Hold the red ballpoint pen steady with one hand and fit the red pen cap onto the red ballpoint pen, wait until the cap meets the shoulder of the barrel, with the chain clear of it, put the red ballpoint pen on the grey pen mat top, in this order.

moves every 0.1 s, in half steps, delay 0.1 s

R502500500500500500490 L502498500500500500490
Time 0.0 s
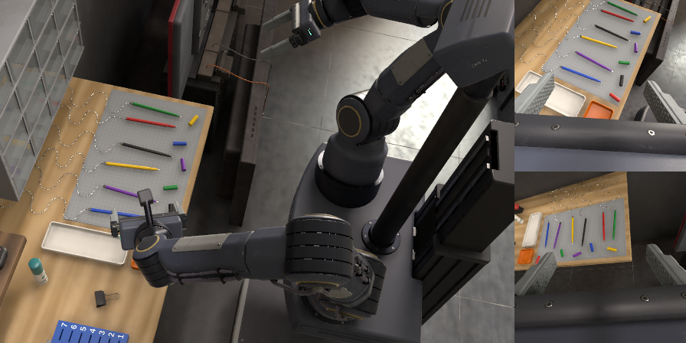C558 R535772509420560491508526596110e619694460 L476788405483564575598502521110e543699344

R494508496498498498500 L504502500498496500500
R480520492496492492480 L508510502492490498480
R462534486496488486500 L512518506488482494500
R448550482494486484490 L516526508484476494490
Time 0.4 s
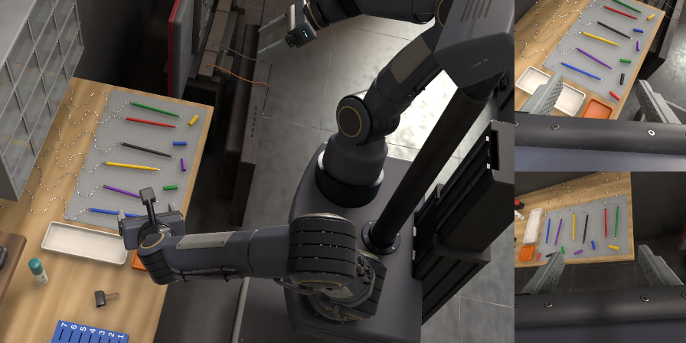C558 R532775508423562487506527596090e617693463 L477790405480567572597502525090e544699344

R440558477494486484500 L518530508484470494500
R438558477496486486490 L520530508484468496491
R436558479500490488500 L522530508486468496500
R436558479502494488491 L522530510488468498490
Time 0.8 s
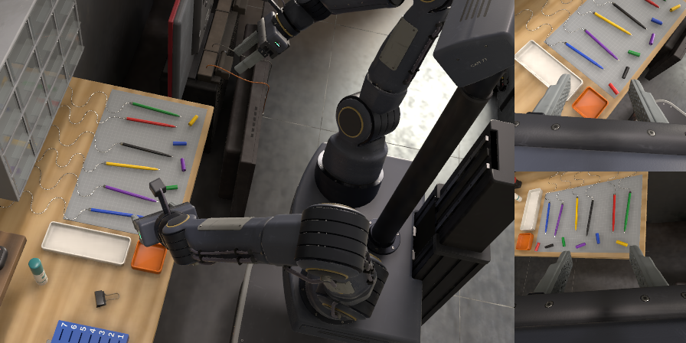C558 R520787503432570477499530595070e608693480 L481796407469575558589502545071e548697347

R436558481506496490500 L522532510490466498500
R438558483508498492490 L522532510490466498490
R438558483510502492500 L524534510492466498500
R438558485512504492490 L526536512494466500490
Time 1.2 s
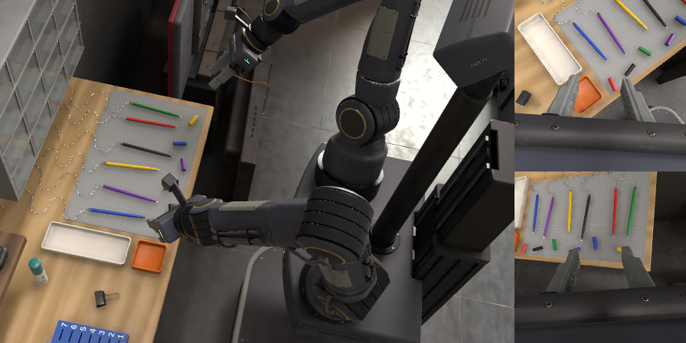C558 R506799499438576478499527596051e594697495 L485803409458580544576504565051e549695352

R436560485516506492500 L528540510496464498500
R438560487520508494493 L526542510496464496493
R440562489522510494500 L528548514498466494500
R442566494524512492500 L530556518500466492500
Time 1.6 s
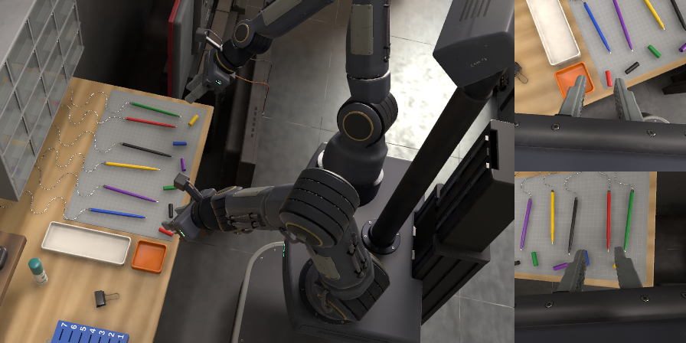C558 R492812497442581490504515599034e577702503 L490811412450582529557505582034e544696360

R450560496522512492500 L522560516502470492500
R462552498518510494500 L514562514504478492500
R478538500510506498500 L506550510504488494500
R488526500504504500500 L502534508502496496500
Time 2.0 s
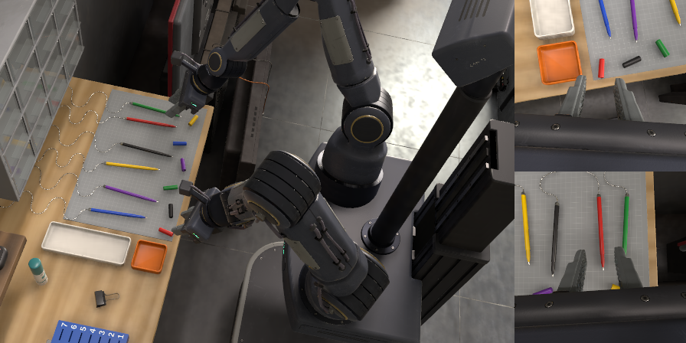C558 R483825496446584505512501599034e555707496 L494824415450584521540501591034e532703370

R494514500502502500500 L500518504
R498506500
hold
hold
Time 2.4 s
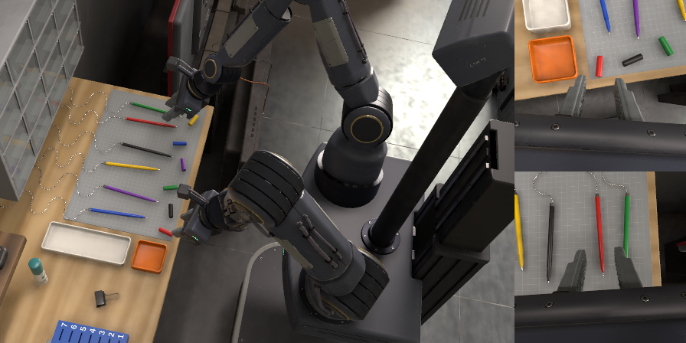C558 R481828496446584507513500599034e551710497 L493828416451585521540500592034e527706372

hold
hold
hold
R504496498 L502498498
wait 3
R492510500500500500488 L492510502500500500487
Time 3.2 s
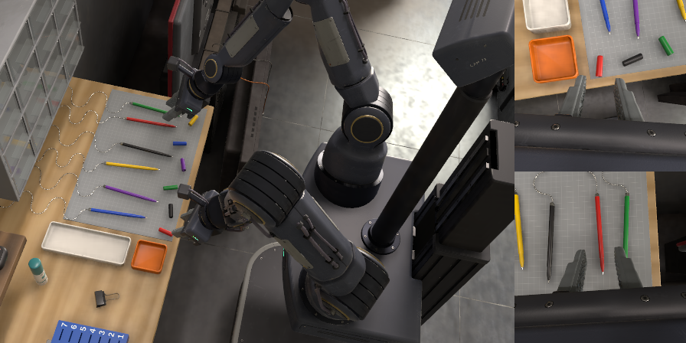C558 R481828496446584507513500599034e551710497 L494828416451585521540500592034e527706372

R480524502 L482524506
R470538504 L472538510
R468544504 L470546512
R474542502 L474542510
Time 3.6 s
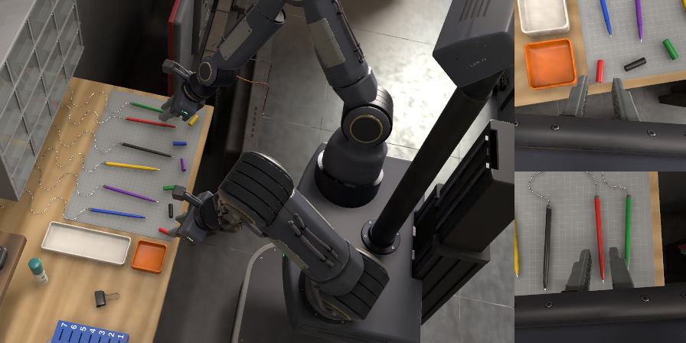C558 R478832496446584507513500599022e546714498 L490832417451585521540500592021e522710374

R482532502 L482534508
R490522502 L490522504
R494516500 L494518502
R496512500 L496512500
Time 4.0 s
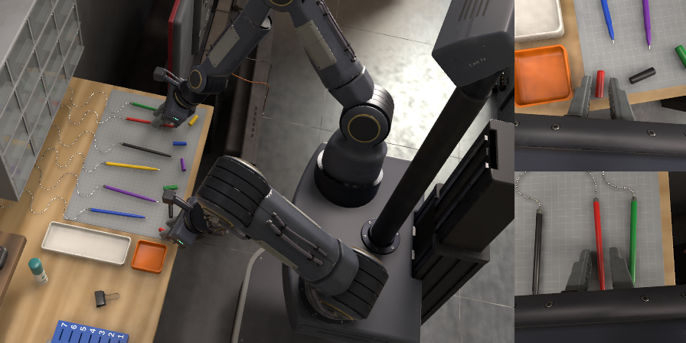C558 R473840497446584507513500599022e541721502 L486840419451585521540500592021e515718377

R496506498 L498508500
R498504498 L500504500
R500502498 L500502500
hold
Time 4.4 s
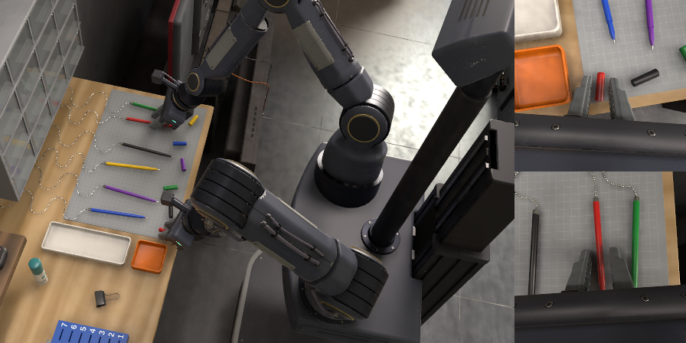C558 R472842497446584507513500599022e539723502 L485842419451585521540500592021e513720377

R500500500500500500478 L500500500500500500479
hold
hold
hold
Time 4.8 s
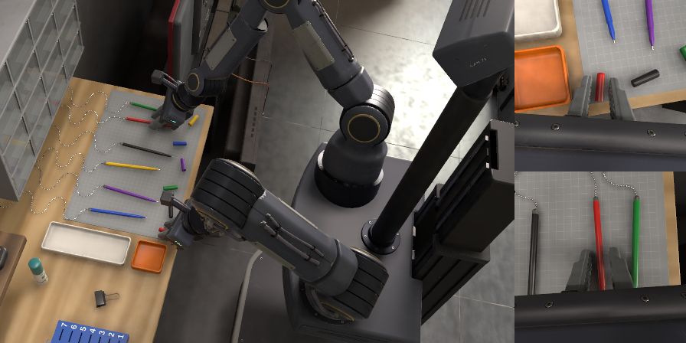C558 R472842497446584507513500599022e539723502 L485842419451585521540500592020e513720377

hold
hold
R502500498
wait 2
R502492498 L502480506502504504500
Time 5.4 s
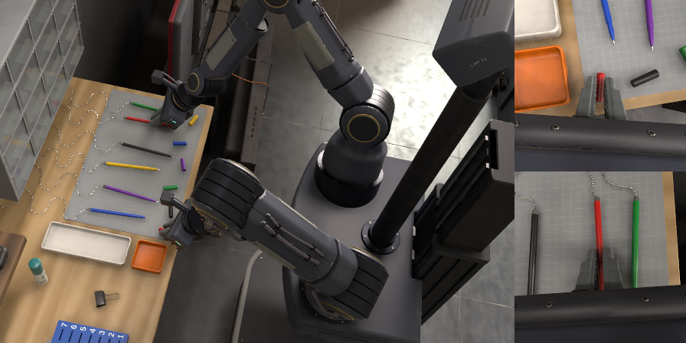C558 R472842497446584507513500599007e539723503 L485842420451585521540500592009e513720377

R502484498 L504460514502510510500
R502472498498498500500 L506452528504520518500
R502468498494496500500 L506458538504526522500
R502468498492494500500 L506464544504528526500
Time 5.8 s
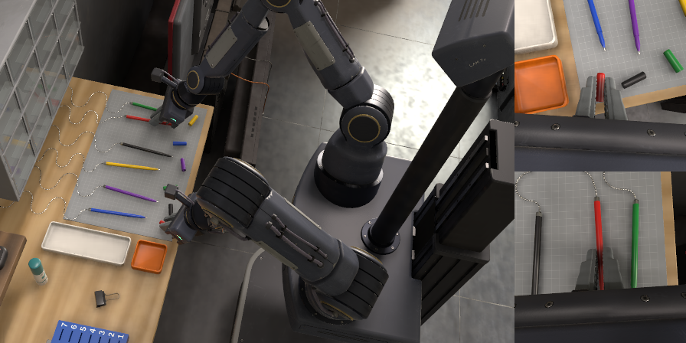C558 R472839497446584506512501599007e540721501 L485836423448581526546502589009e515717376

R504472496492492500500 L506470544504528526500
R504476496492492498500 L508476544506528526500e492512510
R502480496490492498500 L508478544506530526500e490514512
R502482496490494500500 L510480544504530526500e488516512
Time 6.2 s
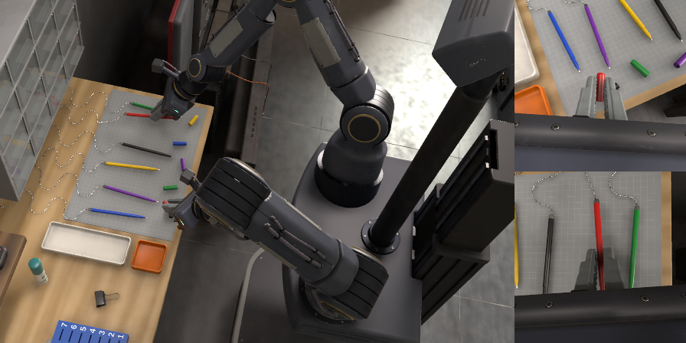C558 R473834496447585498508507600007e545717501 L486830432440570539562510578009e515718376

R502484496492494500500 L512480544504530524500e486518512
R504484496492492500500 L512482546504530526500e486520514
R504484496490492498500 L512484544504528526500
R504488496490494498500 L510486544504528524500
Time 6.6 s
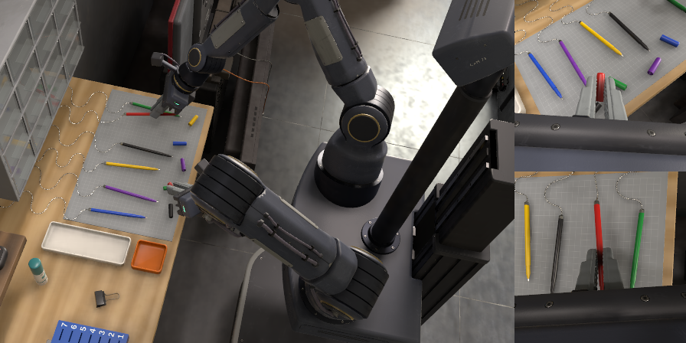C558 R473830496448585490502513599007e548716503 L488826441439558554575521563009e512721379

R502488496490494500500 L512486544504530524500
R502488496492492500500 L512486544502530524500
R504488496492492498500 L512488544502530526500
R504488496492492498500 L512488542502530526500
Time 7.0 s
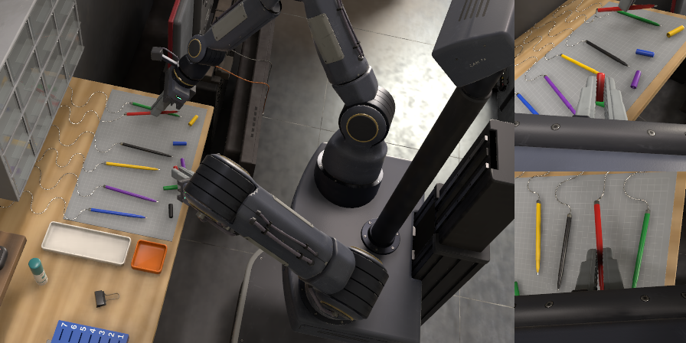C558 R473828495449584482498520598007e550715504 L490823451442546567582534547009e510725382

R504490496490492500500 L514490542504530524500e492518518
R504490496490494500500 L514490542504528524500
R504490496490494498500 L516490544502530524500
R502490494492492498500e504506510 L514490542502530524500
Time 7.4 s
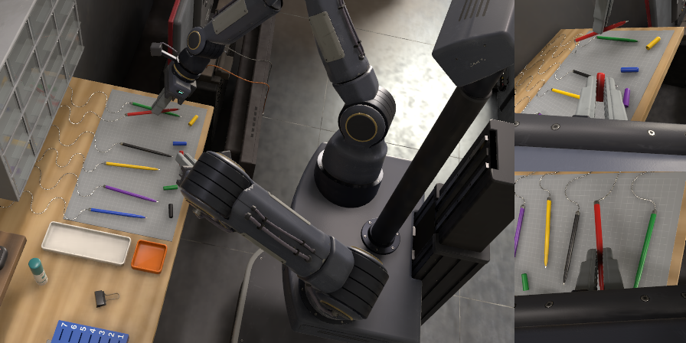C558 R474826495451583474493526596007e551716506 L492821460451535580582548530009e508729386

R504490496492492498500 L514490542502530524500
R506490496492492498500 L514492542502530524500
R504490496492492498500 L514492542502530524500
R504492496490494498500 L514494540502530524500e498514518
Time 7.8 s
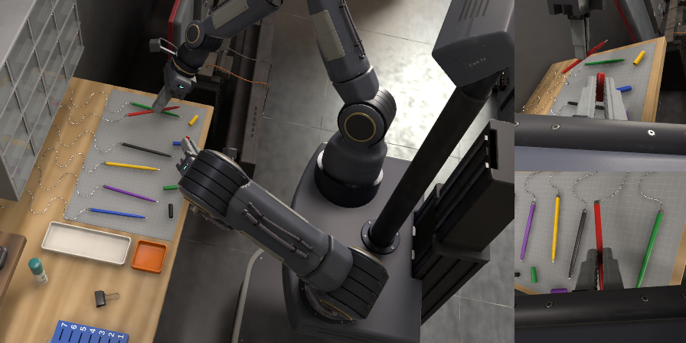C558 R474825494454582467489532594007e552716508 L495820469462528588578560515009e507732388

R504492496490494498500 L514494540500530524500
R504490496492492498500 L516494540500530524500
R504490496492492498500 L514494542502530524500
R504490496492492498500 L514496538502530524500
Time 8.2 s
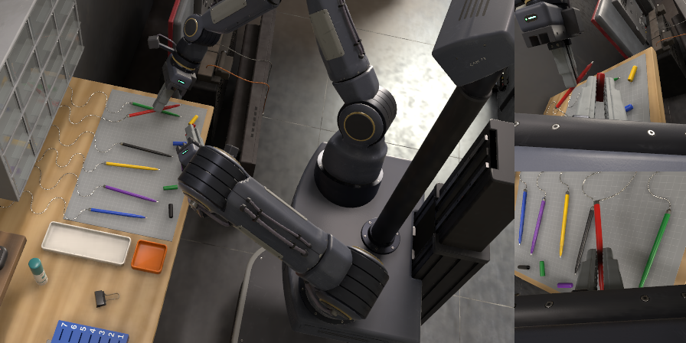C558 R475823494458580458484539591007e552718510 L498819479479521595567575498009e507734392

R504490496492492498500 L514496538500530524500
R504490496492492498500 L512496538500530524500
R506490496492492498500 L512498538500530524500e506512526
R506492496494494498500 L512498536502530524500e508512528
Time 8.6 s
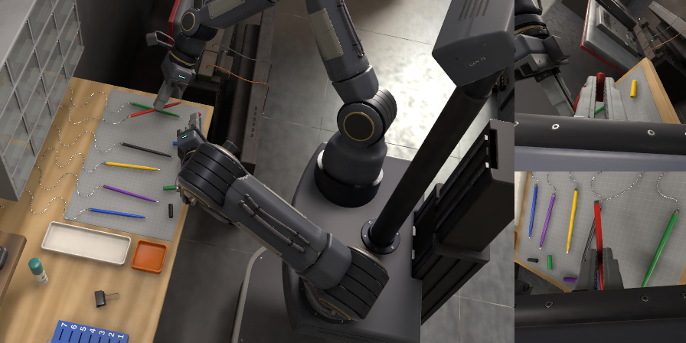C558 R475821493461578451480544587007e552719511 L500818487497519598551585485009e507737395

R504494496496496498500 L510496536502532524500
R502494496496496498500 L506498534500532522500
L502498532500530522500
L500502526500524520500
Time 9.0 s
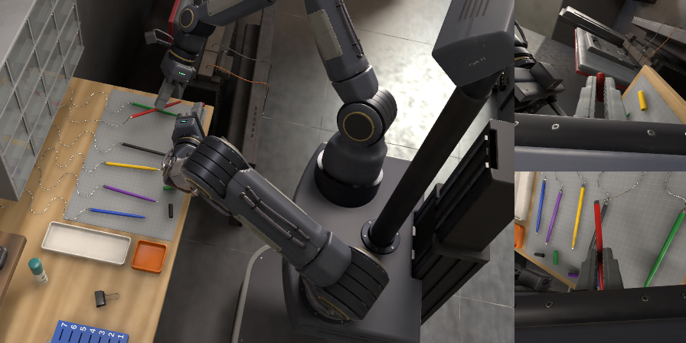C558 R476820493465577447477548585007e551720511 L502818495516520597531592476009e509740401

L496502518500520516500
R502498498 L490500508500514510500
L486498500500508506500
L490500498
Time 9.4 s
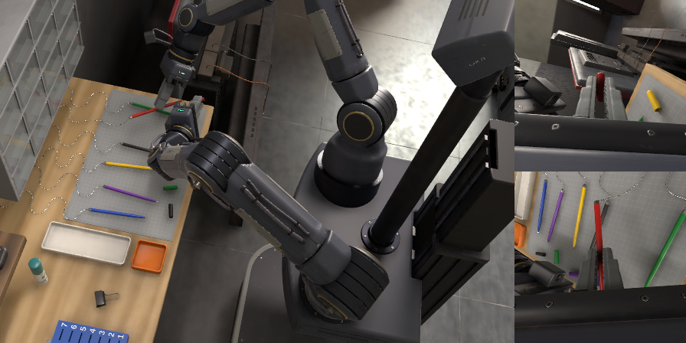C558 R476820493465577446477548584007e551720511 L500819500528523593517595472009e510743405

hold
hold
hold
R498500498498500502500 L498494500500498494500
R496502498496502504500 L496494502498496490500
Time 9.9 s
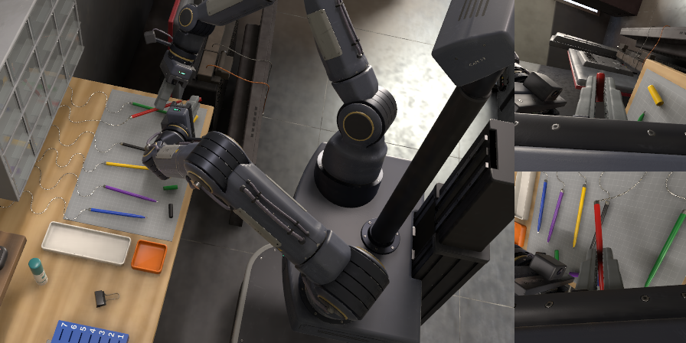C558 R476820493465577446477548584007e551720511 L499819500529523593515595472009e509743406

R496502498496504504500 L494494500498494490500
R496500496496502502500 L494496500498496494500
L496496498498498496500
hold
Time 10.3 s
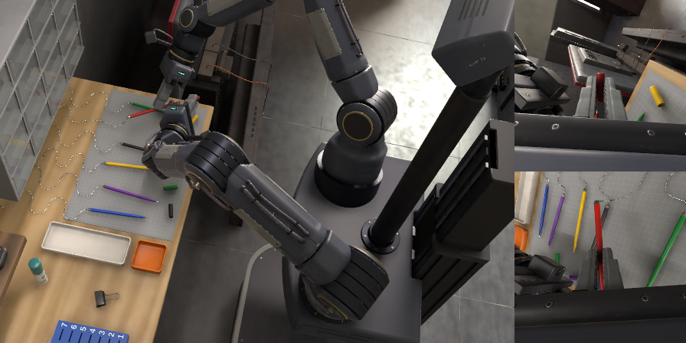C558 R475821493463575445477550583007e551721513 L498818500528523593522593471009e509743405

hold
hold
hold
hold
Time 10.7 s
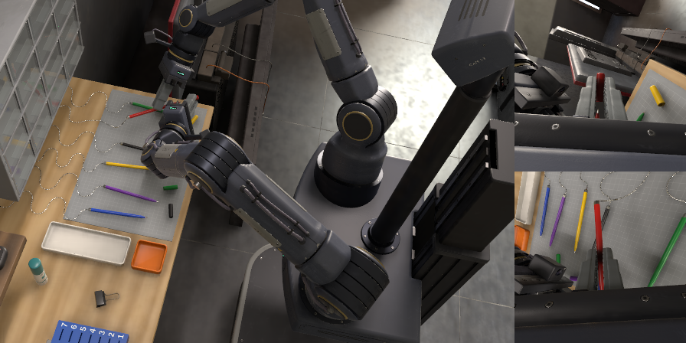C558 R475821493463574444477551583007e551721513 L497818500528523593523593470009e509743405

R502498496
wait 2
R502498498
hold
L500498498
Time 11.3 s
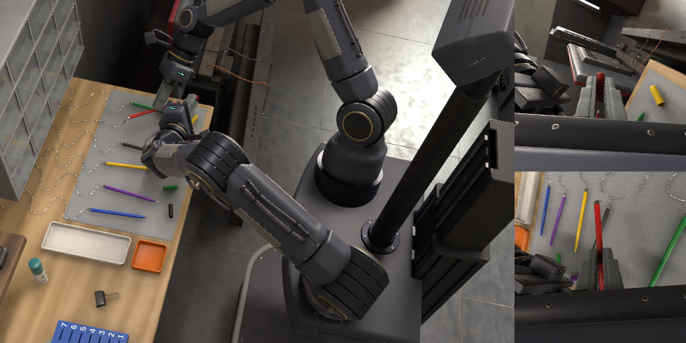C558 R475821492463574444477551583007e551721513 L497818500528523593523593470009e509743405

L494498494
L488500492
L484500492
L482500492
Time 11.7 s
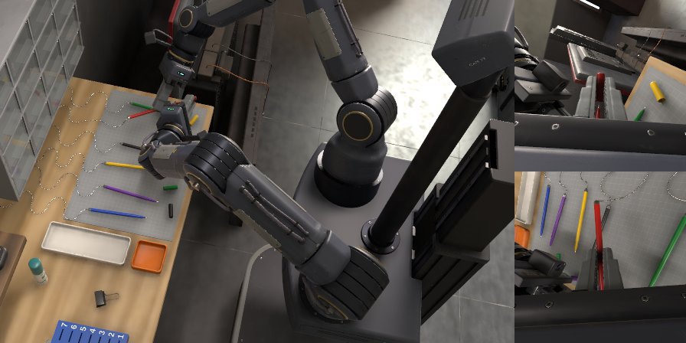C558 R475821492463574444477551583007e551721513 L496818500528523593523593470009e509743405

L480500490
L480502490
L478500490
L478500490
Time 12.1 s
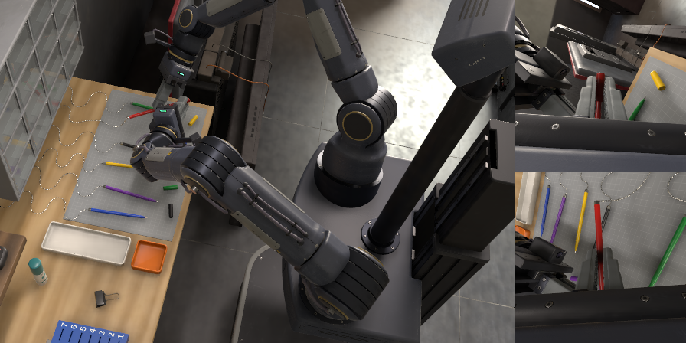C558 R475821492463574444477551583007e551721513 L491819498528523593523593470009e508745404

L478500490
L478500490
L478500490
L482500492
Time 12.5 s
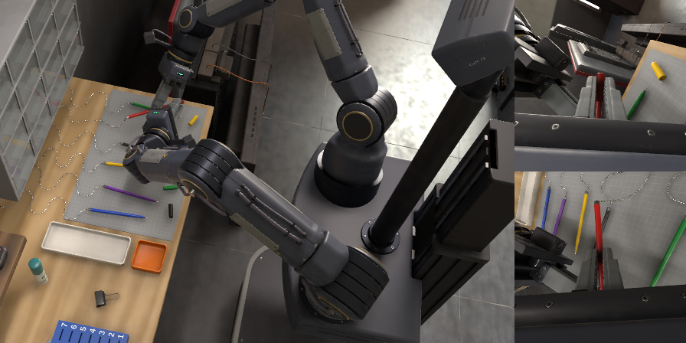C558 R474820492462574445477550583007e551721513 L488819497529523593523593470009e507747404

L486500492
hold
L494498496
L502498498
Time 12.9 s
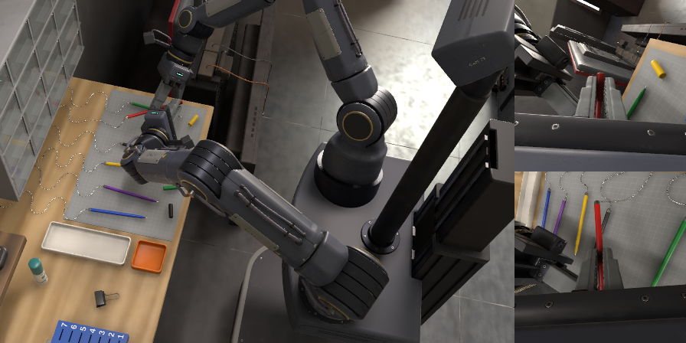C558 R474821492461574445477550583007e551721513 L488819497530522593523593470009e507748404

L508496500
L510496500
L508496500
hold
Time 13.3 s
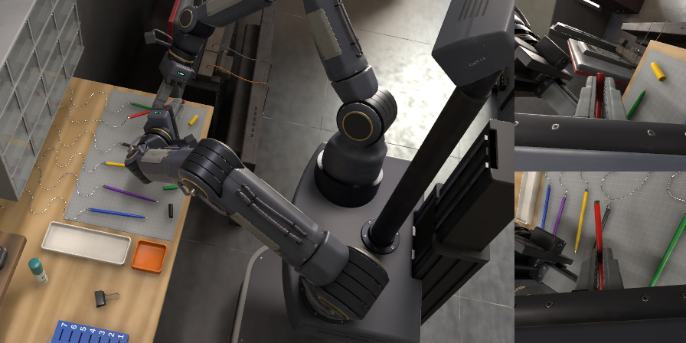C558 R475821492463574444477551583007e551721513 L489819497528523593523593470009e507746404

hold
L504496498502500500519
hold
hold
hold
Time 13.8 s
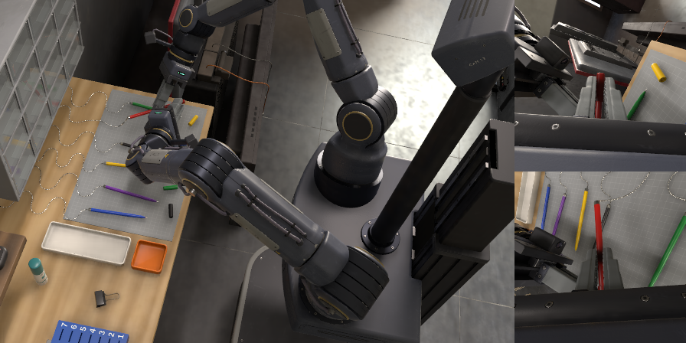C558 R475821493463574444477551583007e551721513 L489819497528522593523593471014e507746404

hold
hold
L500498496
L494494478
R500498498502502502500 L488486456498498498500
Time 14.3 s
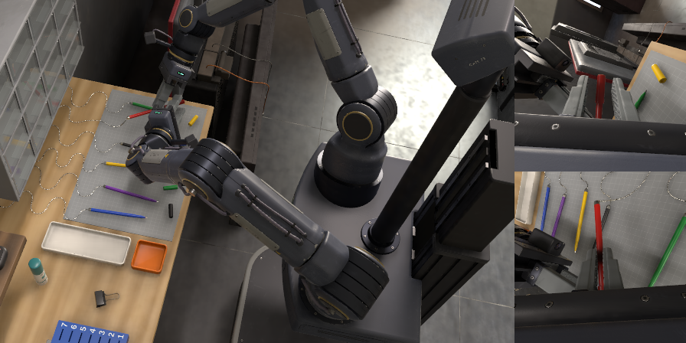C558 R475821492463574444477551583007e551721513 L489819497528522593523593471028e507746404

R496500500506504502500 L481476434494496496500
R492502502510508504500 L479470422490494492500
R488506504518514506500 L477466420486490488500
R484510506524520508500 L479464426482486484500
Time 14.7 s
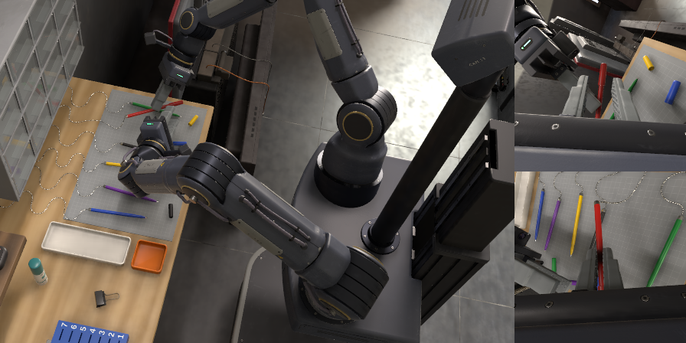C558 R473821493459576450480546586007e551720512 L485814483525526593528590467028e507739397

R482510508526522510500 L482468442484486484500
R482514508526522510500 L488474460486490486500
R484516508526522508500 L494484478490494490500
R484518508526522508500 L498488486494496494500
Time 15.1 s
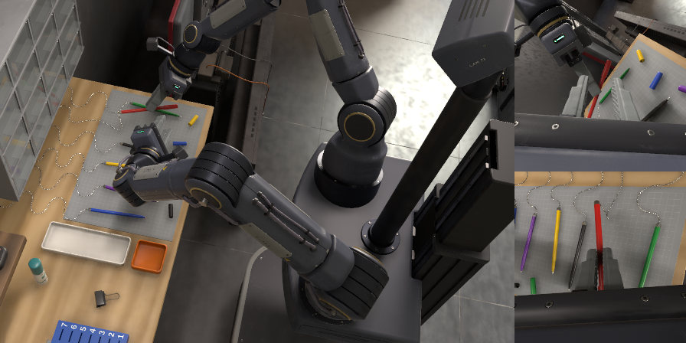C558 R470825495448580471491528596007e551718509 L481808472520534592541582461028e510729390

R488522508526520508500
R494530506526520510500
R502540506524520508500
R508544506522518508500
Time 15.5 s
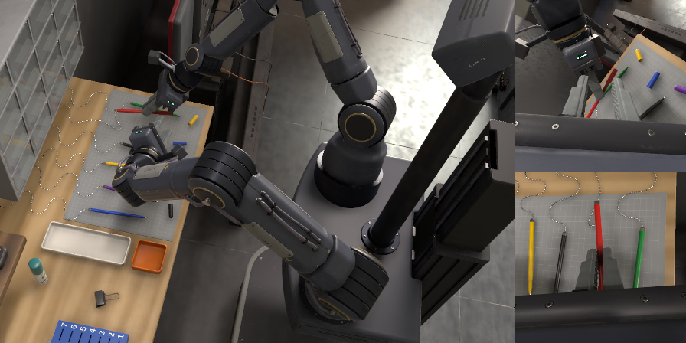C558 R467830496440580494504510599007e548719508 L481808471520535592543581460028e511727389

R514544502516514506500 L500498498
R518538500510508504500
R516528498
R514520498502502500500
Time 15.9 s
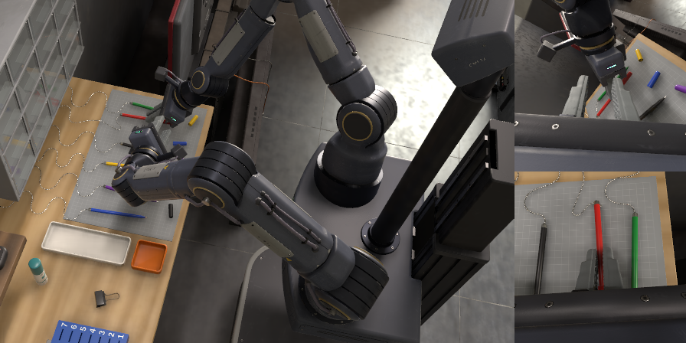C558 R470839497437578507512501599007e545728514 L481808471520535592543581460028e511727389

R510510498
R508506498
hold
R502500500
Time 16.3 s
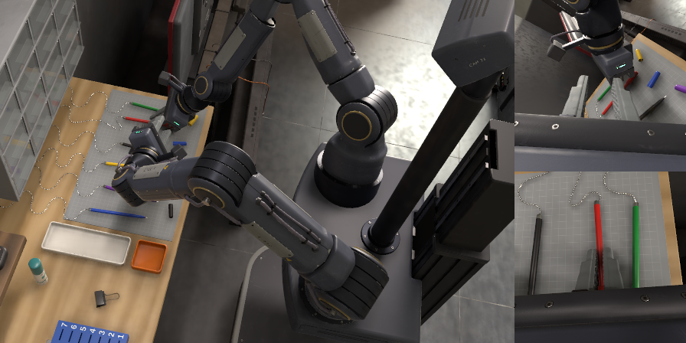C558 R471841497437578508513500599007e545731516 L481808471520535592543581460028e511727389

hold
hold
R502500498500500500518
hold
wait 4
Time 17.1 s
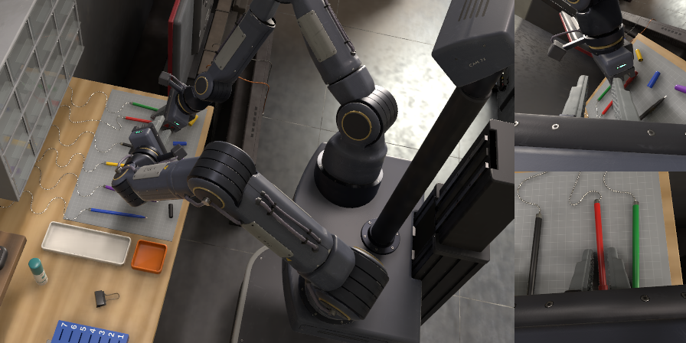C558 R472842497438578508513501599023e545731517 L481808471520535592543581460028e511727389

R504488500
R512468498
R524446494
R538428492
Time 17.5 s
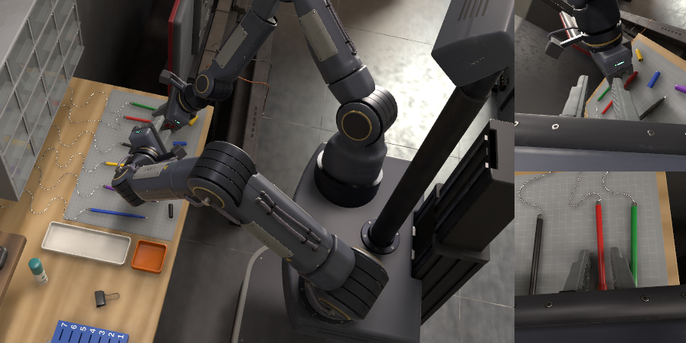C558 R472839497438578508513501599025e546728516 L481808471520535592543581460028e511727389

R544426492
R540436494
R530454494
R520470496
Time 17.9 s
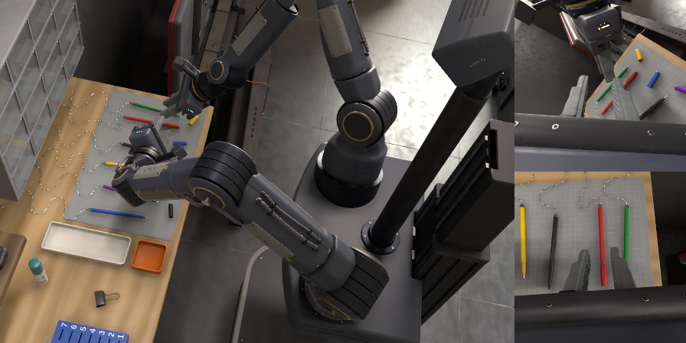C558 R480825496437578508513500599025e557715511 L481807471520535592543581460028e511727389

R514482496
hold
hold
hold
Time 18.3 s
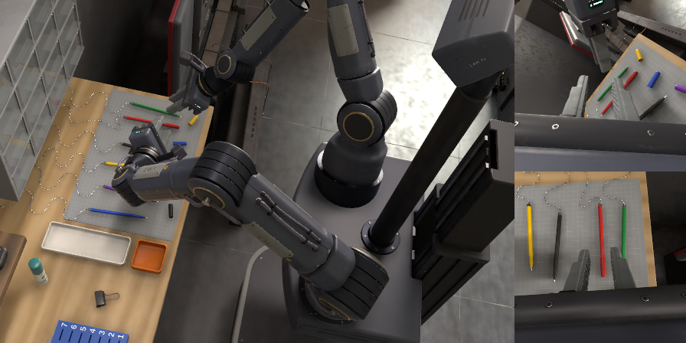C558 R483821496438578508513500599025e561711508 L481808471520535592543581460028e511727389

hold
hold
hold
hold
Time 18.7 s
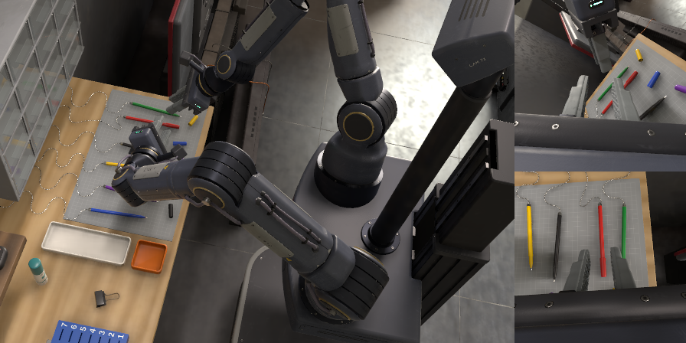C558 R483821496438578508513500599025e561711508 L481808471520535592543581460028e511727389

hold
hold
hold
hold
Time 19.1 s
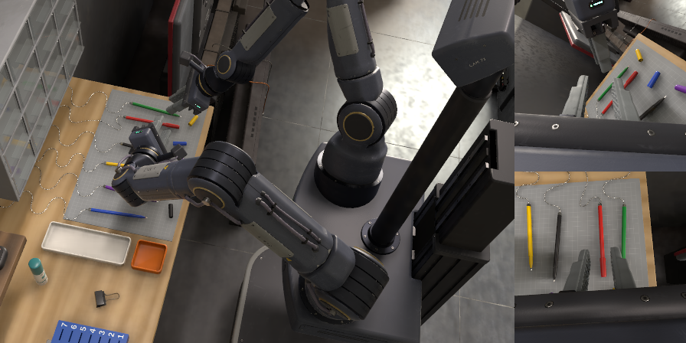C558 R483821496438578508513500599025e561711508 L481808471520535592543581460028e511727389

hold
hold
hold
hold
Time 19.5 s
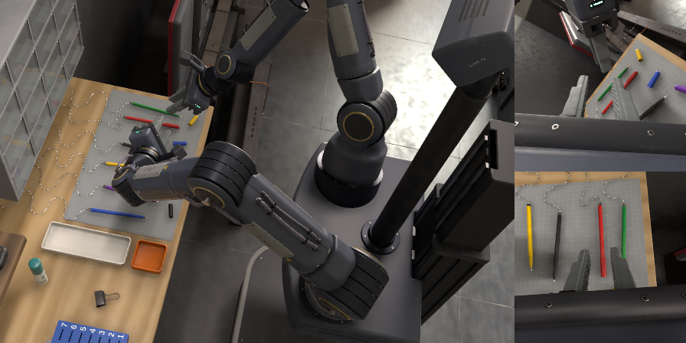C558 R483821496438578508513500599025e561711508 L481808471520535592543581460028e511727389

hold
hold
hold
hold
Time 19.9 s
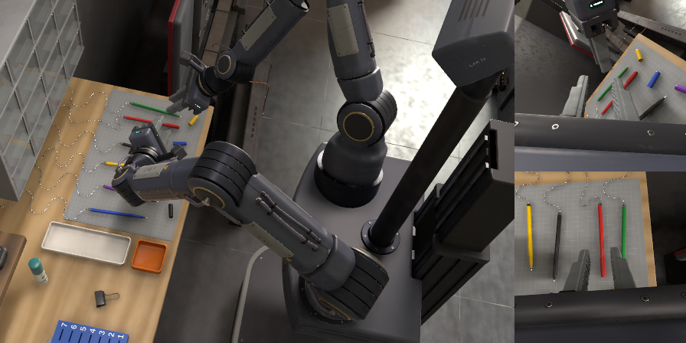C558 R483821496438578508513500599025e561711508 L481808471520535592543581460028e511727389

done
